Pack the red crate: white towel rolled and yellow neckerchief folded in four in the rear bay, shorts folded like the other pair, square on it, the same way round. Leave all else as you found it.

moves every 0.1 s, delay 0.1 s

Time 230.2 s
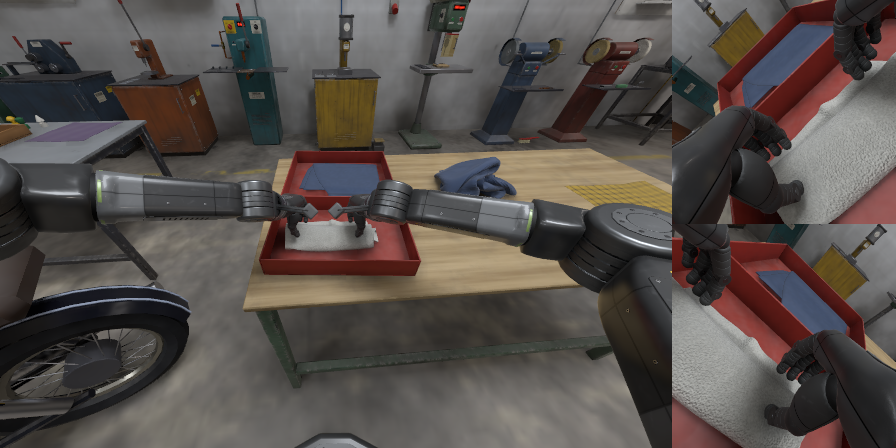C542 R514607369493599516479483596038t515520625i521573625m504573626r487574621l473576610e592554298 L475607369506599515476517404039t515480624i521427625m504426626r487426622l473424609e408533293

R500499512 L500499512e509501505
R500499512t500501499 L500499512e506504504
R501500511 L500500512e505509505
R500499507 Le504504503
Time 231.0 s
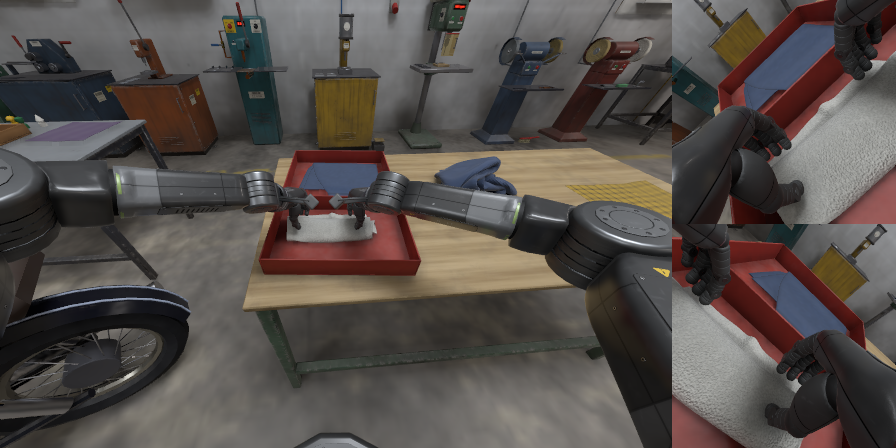C542 R514607376493599516479483596038t515521624i521573625m504573626r487574621l473576610e588555300 L475607376506599516476517404039t515480624i521427625m504426626r487426622l473424609e411535295

hold
R500494498501500500500t500497500i500503500m500503499r500502500l500503500 L500494498t500502500i500497500m500497500r500497500l500497500
R500489497t500496501r500503500 L500489496501500499500t500503500i500496500
R500486496 L500486495l500497500
R500487495501500500500i500501500e501491499 L500487494502500500500r500499500
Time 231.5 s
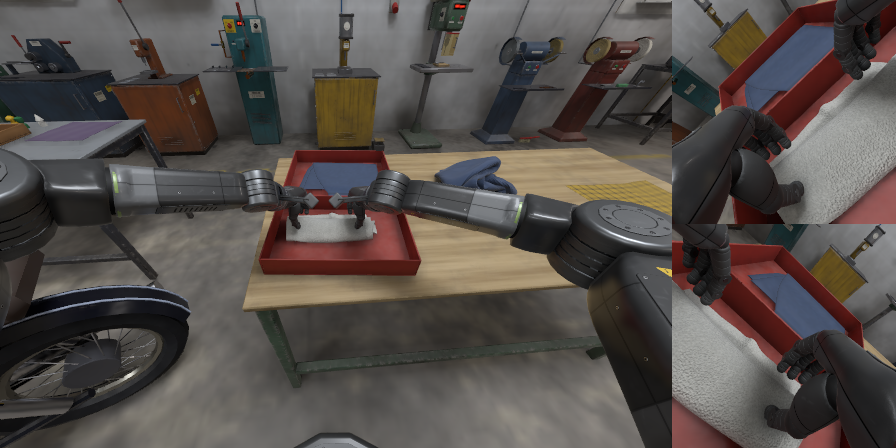C542 R514606375493598517479482596042t515518624i521576626m504575625r487576621l473578610e589554299 L475605375507598516476517404043t515482624i521424625m504424626r487424622l473422609e410534294

R500492490502500500500 L500491490
R500496484503500500500 L500496485502500500500
R500500481503500500500 L500499481503500500500
R500499480 L500499480503500500500
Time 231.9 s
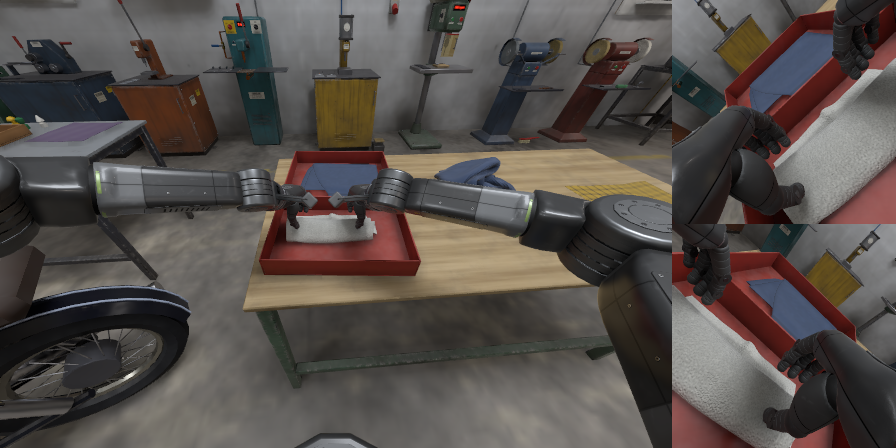C542 R514603372493598519479480596045t515516625i521576626m504576625r487577621l473579610e591552299 L475602372507598518476519405045t515483624i521423625m504423626r487423622l472421609e408533292

R500499480502500500500 L500499480502500500500
R500499482502500500500 L500500482502500500500
R500504487503500500500 L500504487502500500500
R500508493 L500508493502500500500e499505501
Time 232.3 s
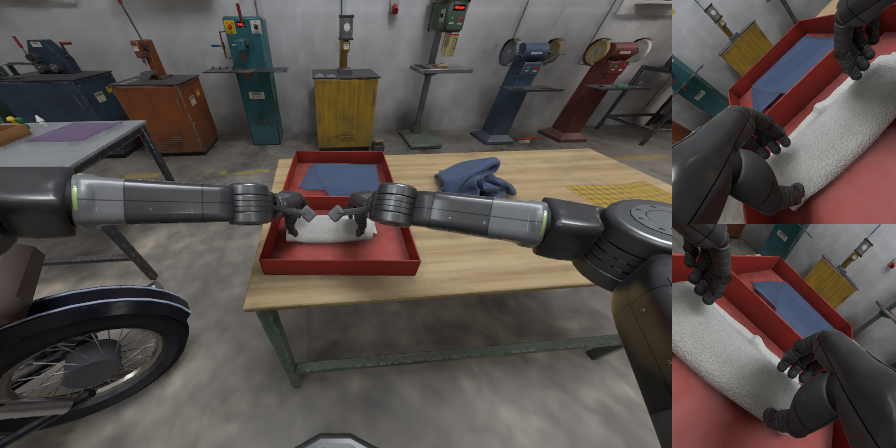C542 R514603365493597522479477595045t515516625i521576626m504576625r487577621l473579610e595552297 L475602365507597522476523406045t515483624i521423625m504423626r487423622l472421609e403534290

R500507497501500500500 L500507497
L501502499501500500500
L500498499
hold
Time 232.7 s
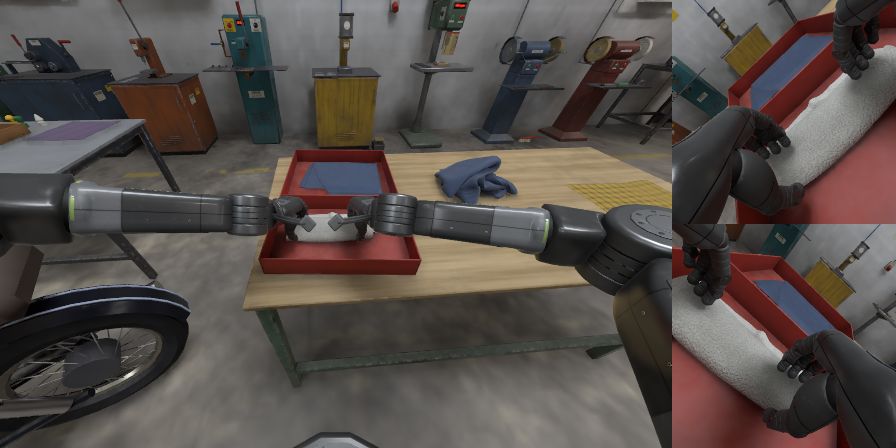C542 R514605363493597524479475594045t515516625i521576626m504576625r487577621l473579610e595554296 L475605362507597524476525406045t515483624i521423625m504423626r487423622l472421609e402534290

hold
R500503500 L500503500
R500508501 L500507500
R500511501 L501510500
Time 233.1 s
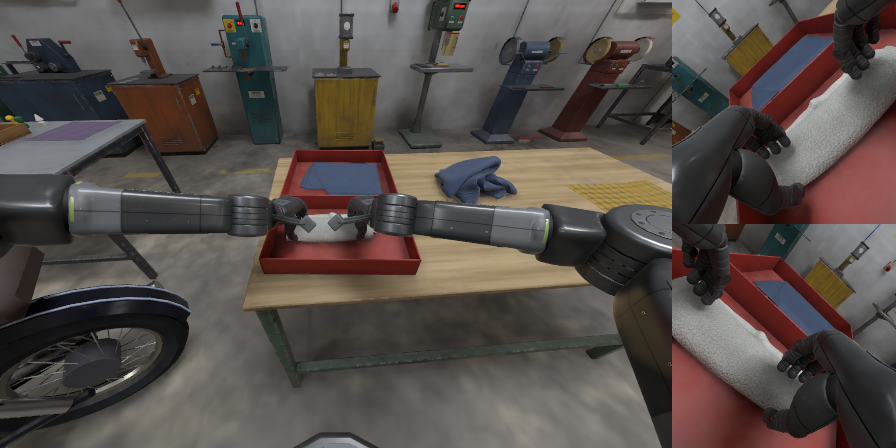C542 R514605363493597524479475594045t515516625i521576626m504576625r487577621l473579610e595554297 L475605363507597524477525406045t515483624i521423625m504423626r487423622l472421609e402535290

R500509501 L501509500
R500507500 L500508499
R500506499 L500506499
R500506499 L500505499
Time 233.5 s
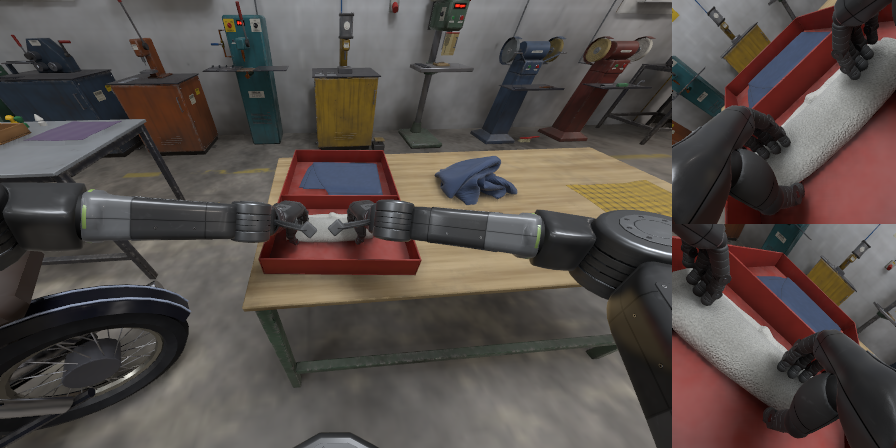C542 R514609364493597524479475594045t515516625i521576626m504576625r487577621l473579610e595556297 L475609363507597524477525406045t515483624i521423625m504423626r487423622l472421609e402538291

R500505499 L500505499
Rm501501501
hold
Li499501500
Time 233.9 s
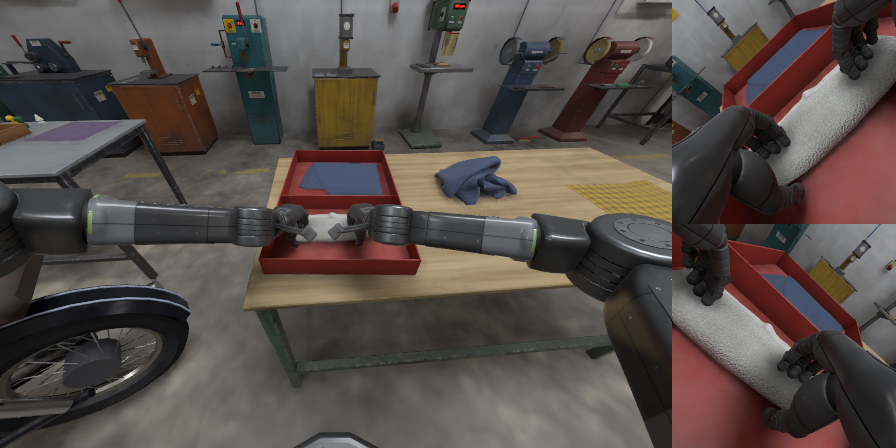C542 R514611364493597524479475594045t515516625i521577626m504576625r487577621l473579610e595557297 L475611363507597525477526406045t515483624i521423625m504423626r487423622l472421609e402540291

Rt500501499
hold
Rt500506500i500495500m500495500r500495500l500497500 Lt500495500i500505500m500505500r500505500l500505500
Rt500505500 L500500499499500500500
R500500500499500499500t500504500i500494500m500495500l500497500 Lt500495500i500505500m500506500r500505500l500505500
R500501499498500499500t500504500i500494500m500495500r500496500l500497500 L500500499498500500500t500496500i500505500m500506500r500505500l500505500
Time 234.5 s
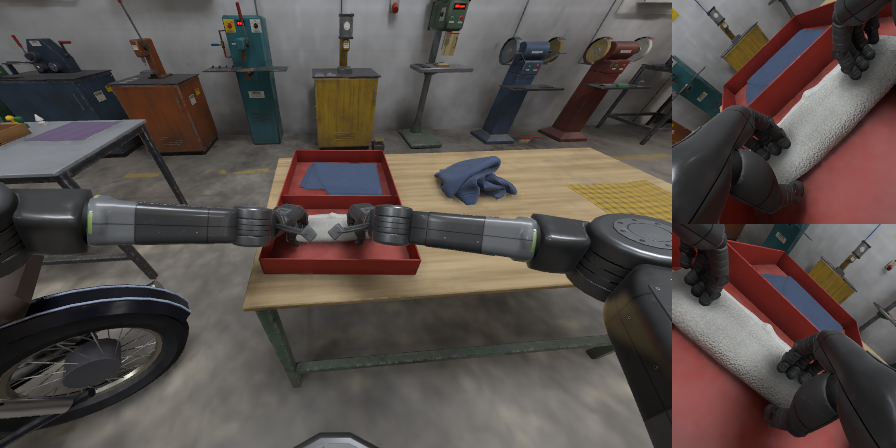C542 R514611364493597525479475594038t515521624i521574626m504574625r487574621l473576610e595558297 L475611363507597524477525406039t515480624i521426625m504426626r487426622l472425609e402540291

R501501499498500500500t500504500i500494500m500495500r500496500l500497500 Lt500496500i500505500m500506500r500505500l500505500
Rt500504500i500493500m500495500r500496500l500496500 L500500499498500500500t500496500i500505500m500506500r500505500l500505500
R501501499498500500500t500504500i500493500m500494500r500496500l500496500 Lt500495500i500505500m500506500r500505500l500505500
Rt500504500i500492499m500494500r500496500l500496500 Lt500495500i500506500m500506500r500505500l500505500
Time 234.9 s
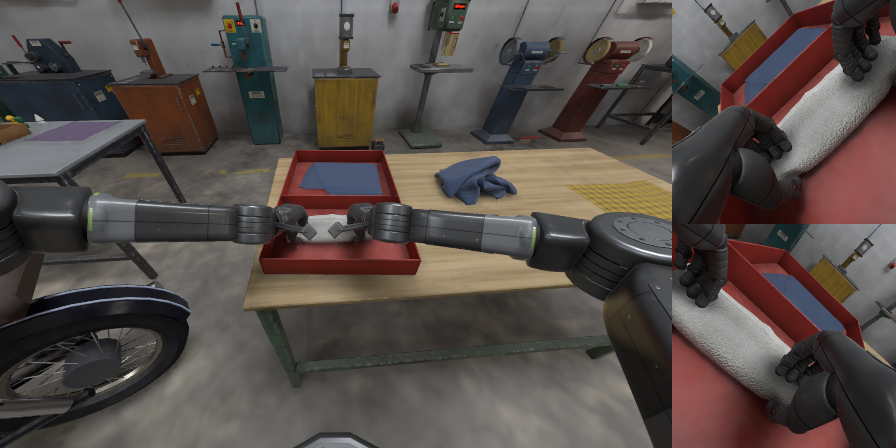C542 R514611364493597523478476595030t515525624i521570626m504569626r487570621l473573610e594557297 L475611363507597523476524406030t515476625i521430626m504431626r487431622l472430609e403539291

R501502499498500500500t500504500i499491499m500494500r500496500l500495500 L499501500498500500500t500495500i500506500m500507500r500505500l500505500
R501502499498500500500t500505500i499492499m500494499r500496500l500495500 Lt500495500i500507500m500507499r500506500l500505500
Ri500492499m500494499r500496500l500494500 L499502499498500501500t500495500i500507500m500507499r500506500l500505500
R501502498497501499500t500505499i500492499m500494499r500496500l500494500 L499502498498499501500t500495500i500508499m500507499r500506500l500505500
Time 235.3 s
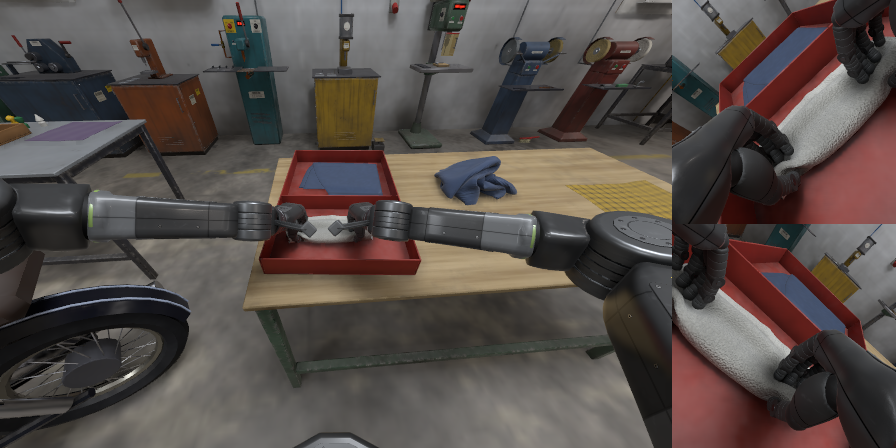C542 R514611364493597522478477595019t515529625i521563626m504564626r487564621l473566610e594557297 L475611363508597521476522405018t515469625i521436626m504438626r487438622l472437609e403538292

Rt500506499i500492499m500494499r500496500l500494500 L499502498497499500500t499495500i500509499m500506499r500506500l500505500
R501503499497500500500i500498499m500499500r500496500l500494500 Lt499494499i500508499m500507499r500506499l501505500
Rt499505500r500496500l500494500 L499503499498500500500t499493499i500508499m500501499r500507499l501506500
R502503499498500500500t500508498i499492498m500497499r500493500l500495500 L499503499498500501500t500493499i500503499r500506500l500505500
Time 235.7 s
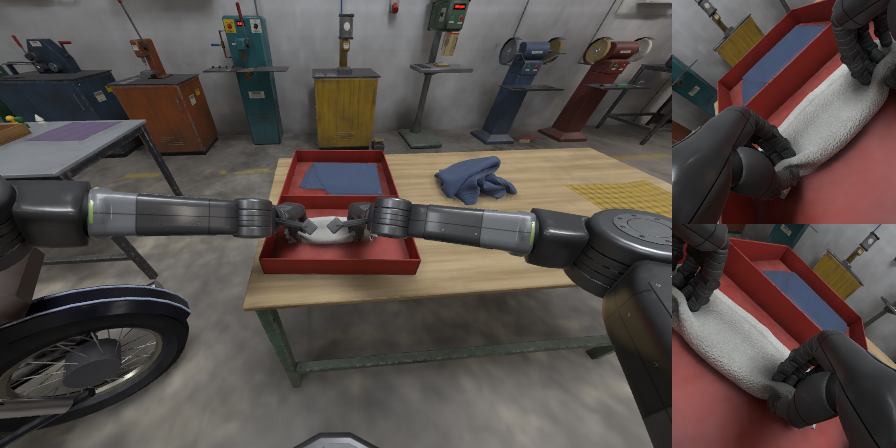C542 R514611364493598519478480595013t516532625i522559626m504561626r487560621l472559610e594556298 L475610363507598519477520405008t515465625i521442627m504443626r487445622l472444609e404538292

R502503498498501499500t501524491i499483495m500492497r500493500 L499503499497500501500t500497499i499504499m500502499l500504500
R502503499497501499500t504537481i498475490m500488495r500493500 Lt501482493i499513495m500507498r501504499
Rt504539478i498473488m500487495l500499499 Lt503467484i498522491m501511496
Lt505458476i498526487m501514494
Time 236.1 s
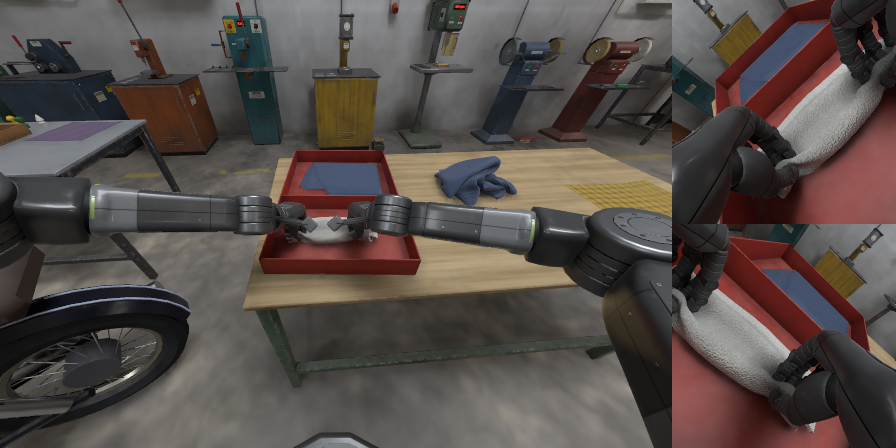C542 R514610364493598517479482596006t517536624i522557626m504558625r487554623l472554610e593556298 L475610363507598517476518405005t516463625i521444626m504443625r487449622l472449609e404537292

R502504498499500500500t504538478i498473487r500496499l500498500 Lt505460476
Rt505539478i498472487m502488495r500496499l500498500 Li497526487
Ri498471487l500498500 Ll500501500
Rr502492496
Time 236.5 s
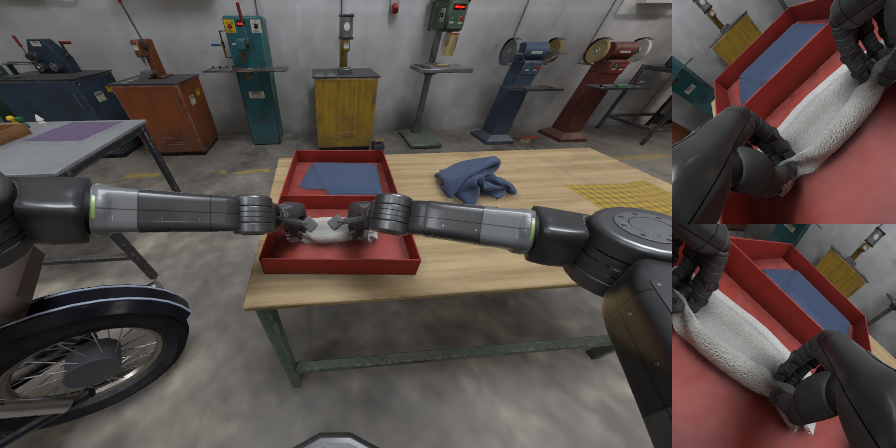C542 R514610364493598517478482596005t517537624i521557626m504557625r487552623l472552609e593556298 L476610363507598517476518405000t516460624i521444626m503445625r488451622l472449609e405537292

Rt504540477m500487494l500498500
Rt504541477i497471486
R502501498497501499500r501496498 L498501499497499500500
R502497498495501499500 L498496499495499500500e505490500
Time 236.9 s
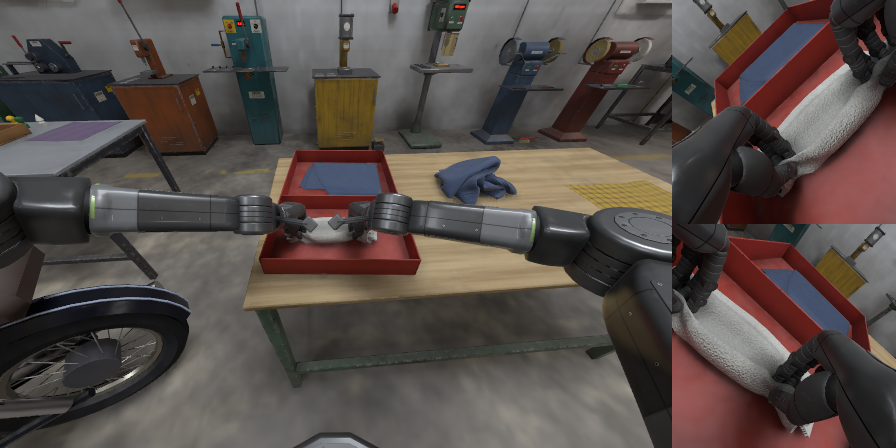C542 R514610364493598517478482596005t517536624i522556627m505556625r488548621l472550609e594556298 L475610363507598517476518405000t516460624i521444626m503445625r488451622l472450609e404537292

R502493498493500500500 L498492500493500501500e505487499
R502490498493500500500t504542477 L498490500493500501500e506489500
R502488497492500500500 L499488499493500501500r500501500e504493500
R501487496492500500500m500488494 L500486496492500500500e501495499
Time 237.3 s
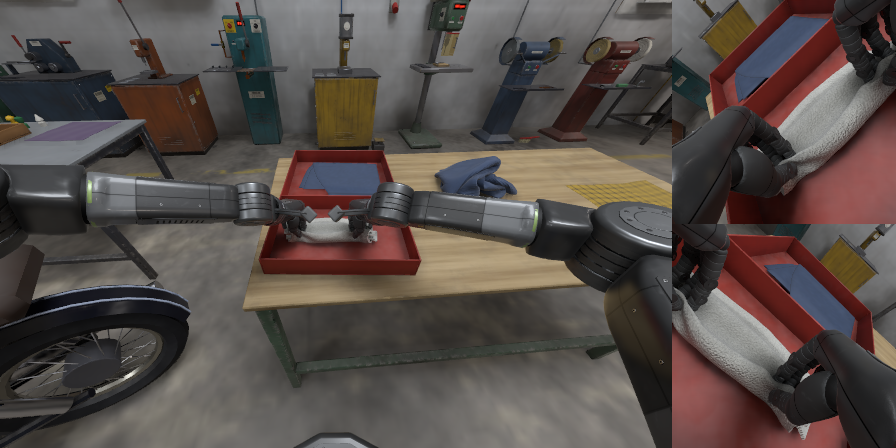C542 R514609364493599511478488597004t517536624i521556627m505555625r488548620l472549609e593553298 L475609363507599510476511404000t516460624i522444626m503446625r488452621l472450609e406533292

R500486495492500500500t504542476i497470486m500487494 L500485495492500500500e500497499
R500487494491500500500r500498499 L499486495491500500500e502496500
R500487492493500500500 L500488492493500500500e501495499
R501492489495500500500t504544476i497471486 L501493488495500500500e499495499
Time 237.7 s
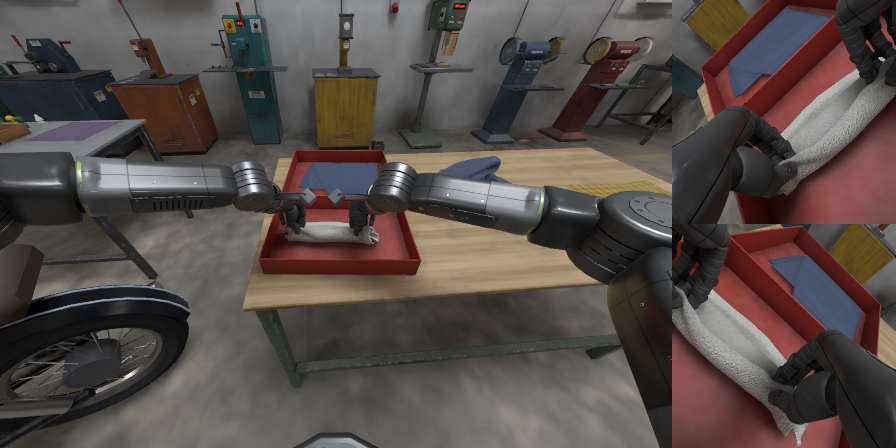C542 R514604362493600499478499598004t517536624i521555627m503554625r489547620l472549609e592549298 L475604361507600499476501403000t516460624i522444626m503446625r488452621l472450609e406531291

R500494486496500500500r500498499 L500494485496500500500e499495496
R500495485496501500500t505544475e501494499 L500494485496500500500e497496498
R500495485497500499500 L500495485497500501500e497497497
R500495485497500499500 L499495485497500501500e497497497
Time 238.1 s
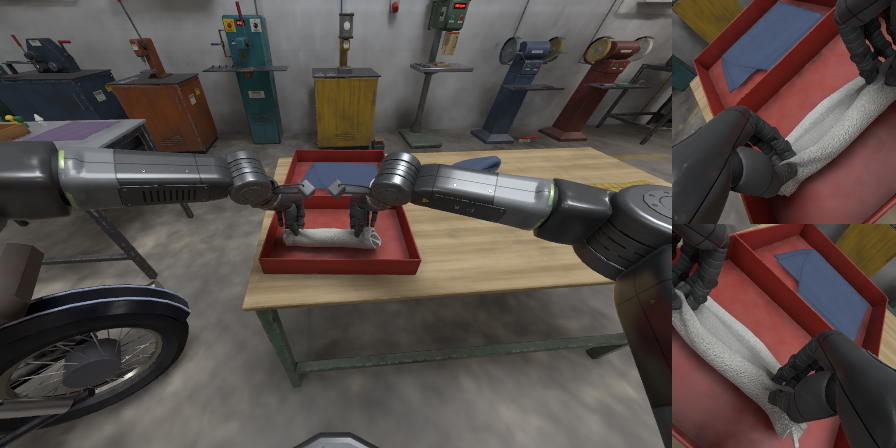C542 R514601356493599491479507597004t517536625i521555627m503554625r488547620l472549609e592547298 L475600356507599491476493403000t516460624i522445626m503446625r488452621l472450609e405528289

R500497485496500500500 L499497485496500500500e496499497
R500497486495500500500m502488494 L500497487495500500500e497500498
R500497487495500500500i497471486 L500498487495500500500e500498499
R501496488495500500500 L500496487495500500500
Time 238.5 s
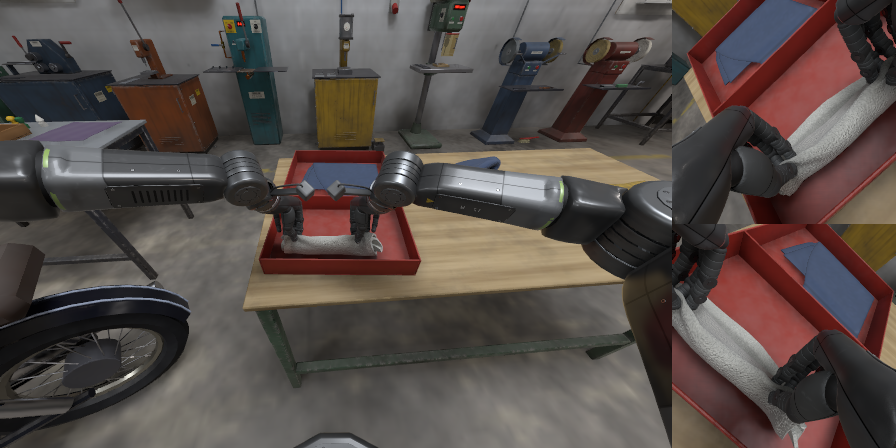C542 R514600351493599486478512597004t517535625i521555627m503554625r488547620l472549609e594546297 L475599350507599486477488404000t516460624i522445626m503446625r488452621l472450609e404527288

R500497486495500500500m501488494 L500497486495500500500
R500498486495500500500 L500498487495500500500
R500498490496500500500 L500498490496500500500
hold
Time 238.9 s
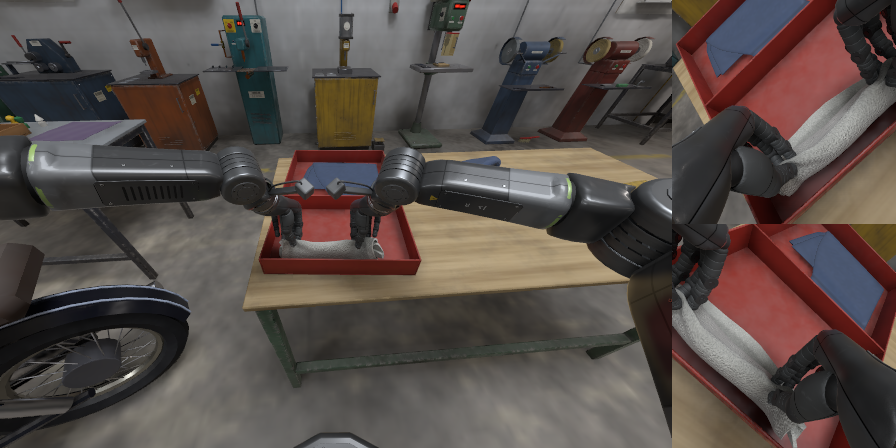C542 R514599345493598480478518596004t517535625i522554627m505554625r488547620l472549609e594545296 L475599345507598479477482405000t516460624i522445626m503446625r488452621l472450609e403526287

hold
hold
R501501504493500500500 L500501504493500501500
R501503508486500500500 L500503509486500501500
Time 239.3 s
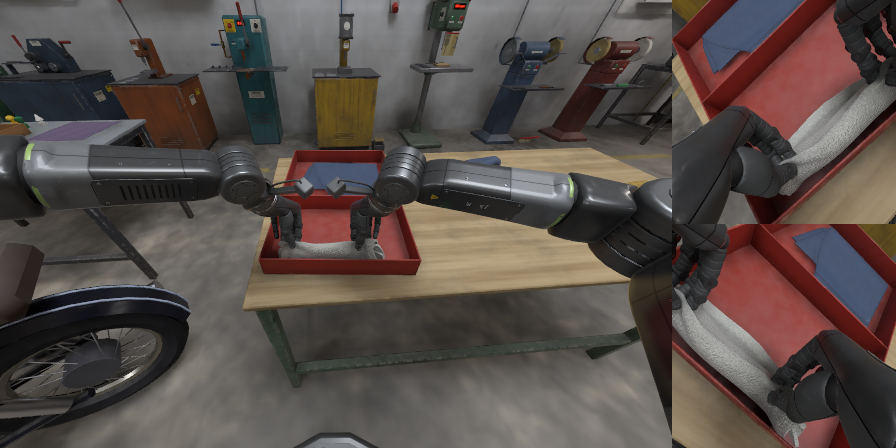C542 R514599344493597478478520596004t517535625i522554627m505553625r488546620l472549609e594545296 L475598344507597478477480405000t516460624i522445626m503446625r488452621l472450609e403526287

R500505511483500500500 L500505511483500500500
R500505511483500500500 L500505511483500500500
R500505510484500500500 L500505510484500500500
R500506509484500500500 L500507510484500500500
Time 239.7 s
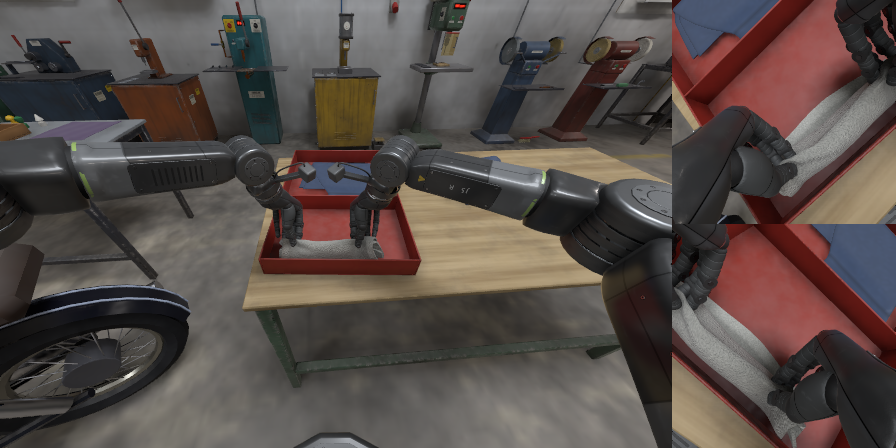C542 R514600347493590458478540589003t517535625i522553627m505553625r488546620l472549609e588547300 L475600347506590458477460411000t516460624i522445626m503446625r488452621l472450609e409531292

R501508510485500500500 L500509510485500500500
R501510510486500500500 L500509511486500501500
R500508508490500500500 L500508509490500501500
R500507506493500500500 L500507506493501500500
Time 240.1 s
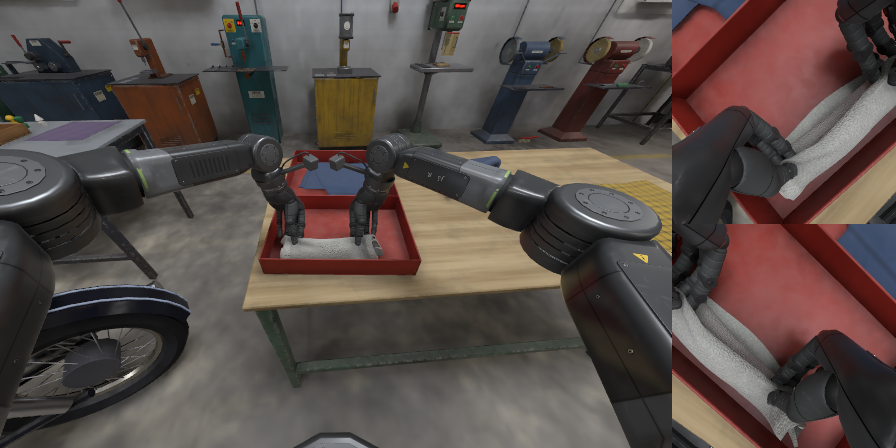C542 R514603351493580440478558579003t517534625i522553626m505552624r488546620l472549609e578551303 L475603351506579440477442422000t516460624i522445626m503446625r488452621l472450609e419539299

R501506504495500500500 L500507503495500500500
R501506503496500500500 L500506503496500500500
R500506502500500499500 L500506502500500500500e508502502
R500505500504500499500 L500504500505500500500e497497499
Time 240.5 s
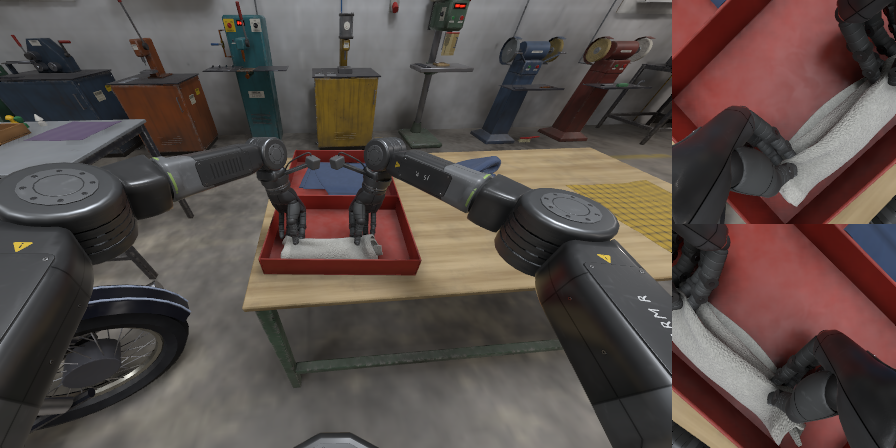C542 R514606353492574433478564573003t517534625i522553626m505552624r488546620l472549609e571553305 L475606353506574433477436427000t516460624i522445626m503446625r488452621l472450609e425544301

R500503498507500500500 L500503498507500500500
R501503497507500500500 L500502497507500500500
R501502498505500500500 L500501498505500500500
hold
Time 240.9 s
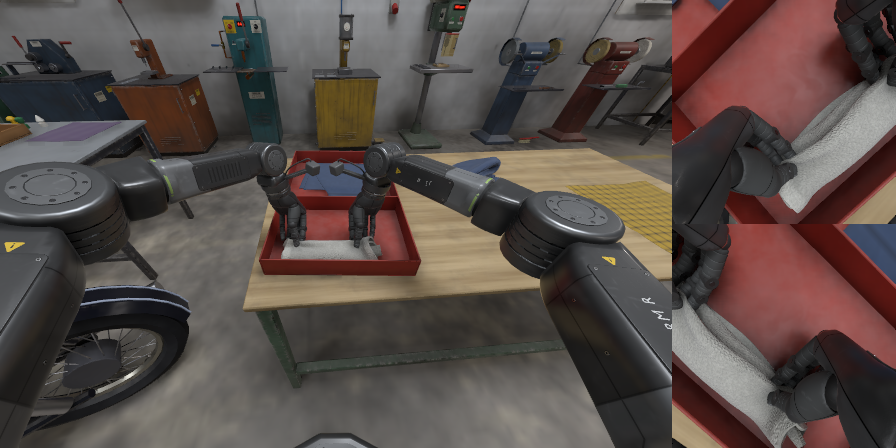C542 R514609354493578438478560577003t517534625i522553626m505552624r488546620l472549609e575554304 L475608354506578438476440423000t516460624i522445626m503446625r488452621l472450609e422542300

hold
hold
L500500499
R501498499
R501496502 L500497502
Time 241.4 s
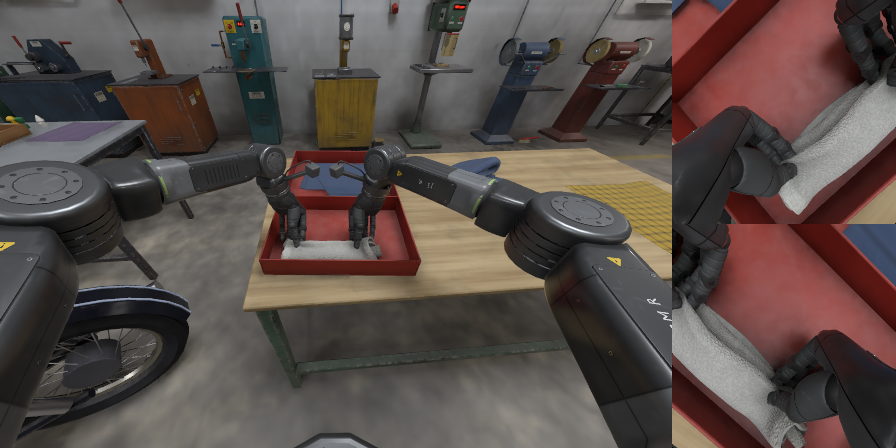C542 R514609354493580440478557579003t517535625i522553626m505553625r488546620l472549609e576554304 L475609354506580440477443421000t516460624i522445626m503446625r488452621l472450609e421542300

R501493506499500500500 L500493505499500500500
R500492508 L500491507
R500491508499500500500 L500492508499500500500
R500493509499500500500 L500494510499500500500
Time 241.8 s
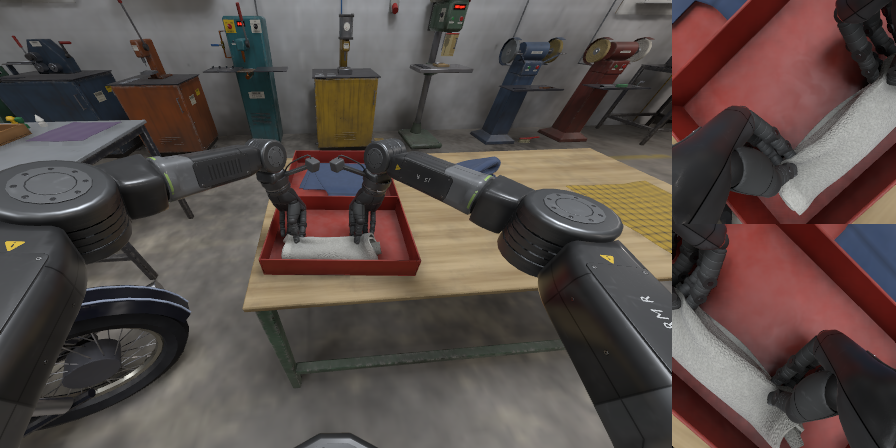C542 R514607356493579439478558578003t517535625i522553626m505553625r488546620l472549609e573553304 L475607356506579439477442422000t516460624i522445626m503446625r488452621l472450609e423542301

R500497511499500500500 L500497511
R500500512499500500500 L500499512498500501500
R501500512 L500500512
R501501510501500500500 L501501510501500500500
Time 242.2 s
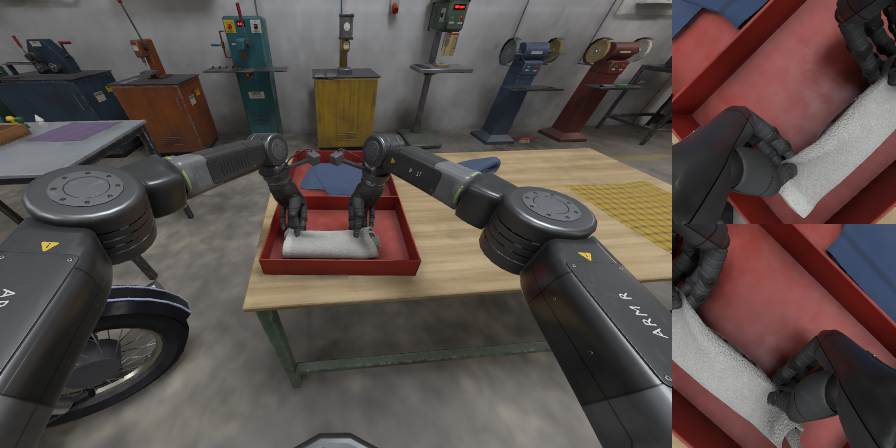C542 R514606361493578438478559577003t517534625i522553626m505552625r488546620l472549609e567553306 L475606361506578437477440423000t516460624i522445626m503446625r488452621l472450609e429544303

R500503508503500500500 L500503508504500500500
R500504506505500499500 L500504506505500500500
R500504505505500499500 L500504506505500500500
R501503503 L500503504
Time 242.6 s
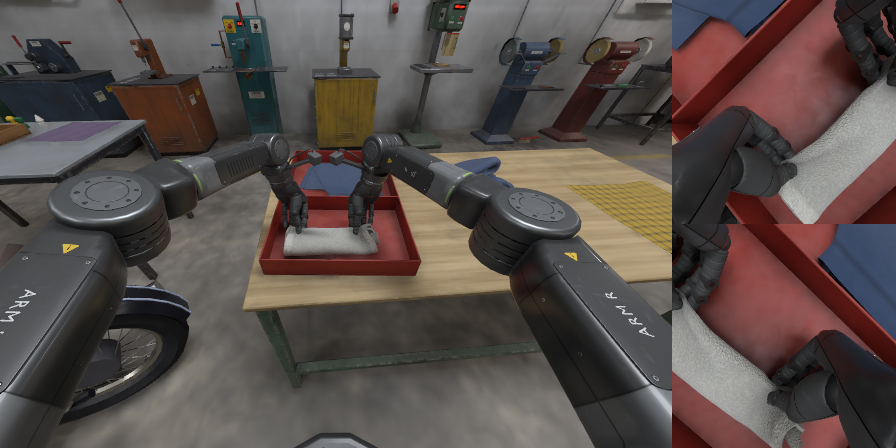C542 R514608365493581442478556580003t517535625i522553626m505553625r488546620l472549609e563554306 L475608365506581441477444421000t516460624i522444626m503446625r488452621l472450609e433546303

R501501501
hold
hold
hold
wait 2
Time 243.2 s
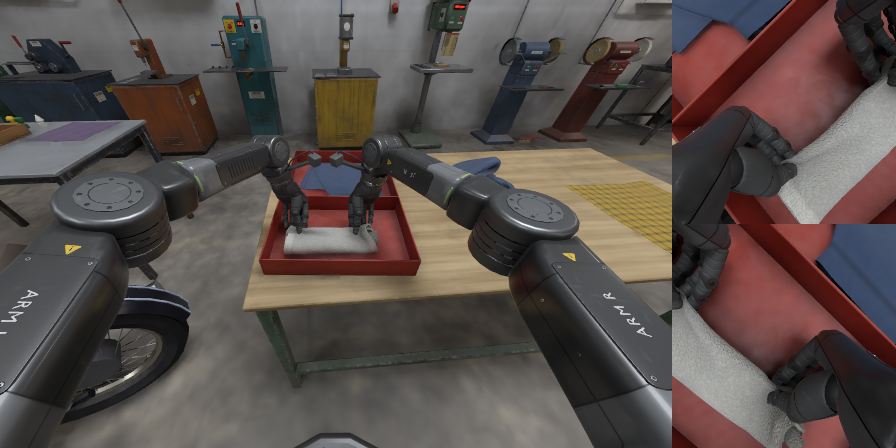C542 R514609366493582443479555581003t517535625i522553626m505553625r488546620l472549609e563554306 L475609366506582443477445420000t516460624i522444626m503446625r488452621l472450609e433547303

R501498498
hold
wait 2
R501502498502500500500 L500501498502500500500
R501504497503500500500 L500503497503500500500
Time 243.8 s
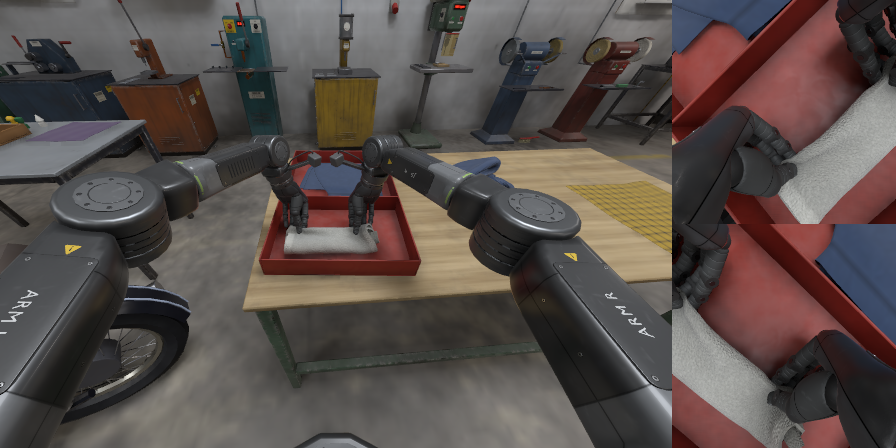C542 R514608366493582443479555581003t517535625i522553626m505553625r488546620l472549609e563554306 L475609366506582443477445420000t516460624i522444626m503446625r488452621l472450609e433547303

R501505496504500500500 L499504496504500500500
R500504495504500500500 L499504496504500500500
R500503492 L499503493e491495497
R501501488502500500500 L500501490
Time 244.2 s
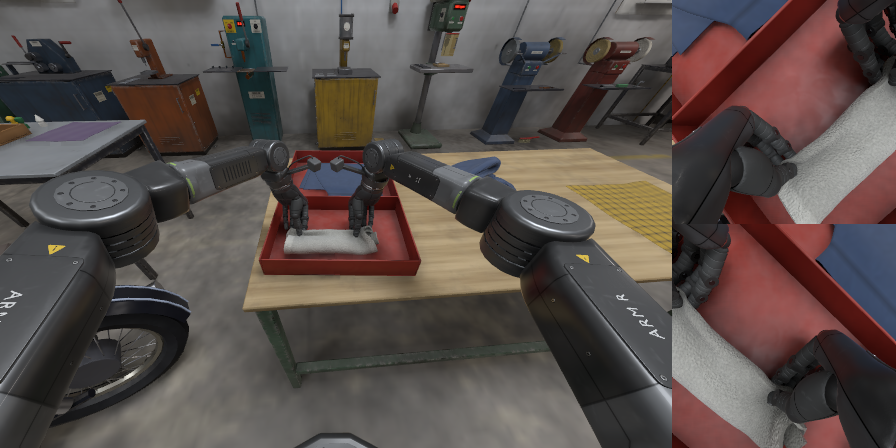C542 R514610365493584447478551583003t517535625i522553627m505553625r488546620l472549609e568554305 L475611366506584447477449417000t516460624i522444626m503446625r488452621l472450609e428546303

R501499486 L500499488501500500500
R501499485 L500498487
R500499485501500500500 L499498487501500500500i497527487
R500499486 L499499488501500500500
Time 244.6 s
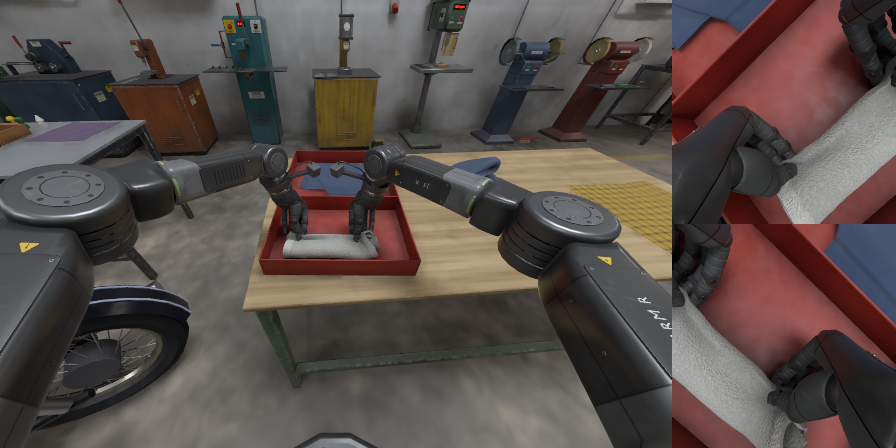C542 R514611361493585448478549584003t517535625i522553627m505553625r488546620l472549609e574554304 L475611362506585448477451416000t516460624i522444626m503446625r488452621l472450609e424543301

R500499486501500500500 L500499487501500500500
R500500486501500500500 L500499487501500500500t505461476
R500500485 L500498487501500500500
R500499486501500500500 L500498489501500500500
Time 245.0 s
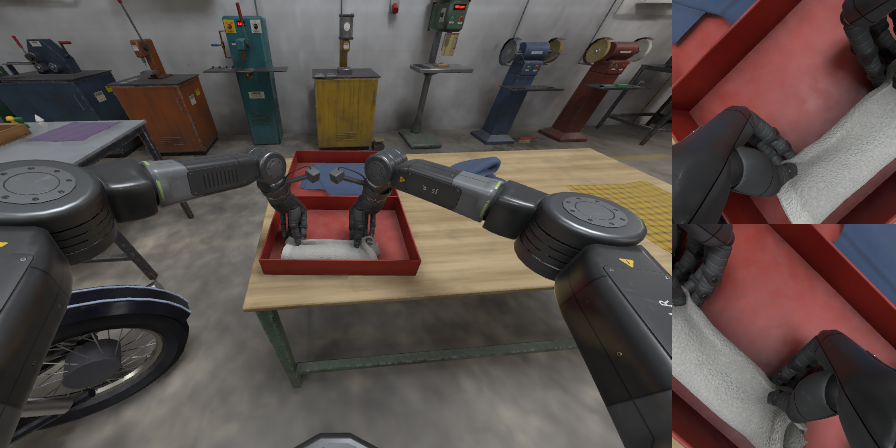C542 R514611356493586450478548585003t517535625i522553627m505553625r488546620l472549609e579553303 L475611357506586449477452415000t516460624i522445626m503446625r488452621l472450609e419541299

R501499491 L500499492
hold
R500500498
hold
